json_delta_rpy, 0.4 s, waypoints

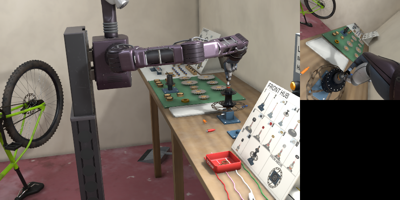R 566 -86 206, 0 0 -100, 2 100 0, 3, tips 13 29 104, 13 52 105, 6 38 53, -9 36 47, -18 35 43. Base. Camera -22 -1746 673, 12 94 -30, 99 -15 -6

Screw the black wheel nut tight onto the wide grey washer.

{"arm": {"position": {"x": 0.5, "y": -1.3, "z": -14.1}, "grip": 0.00, "thumb": {"thumb_x": 1.0, "thumb_y": 11.1, "thumb_z": -3.7}, "index": {"index_x": 2.0, "index_y": -10.0, "index_z": -2.8}, "middle": {"middle_x": 0.0, "middle_y": 0.1, "middle_z": 0.1}, "ring": {"ring_x": -0.2, "ring_y": 0.2, "ring_z": -0.3}, "little": {"little_x": 0.3, "little_y": 0.0, "little_z": 0.0}}}
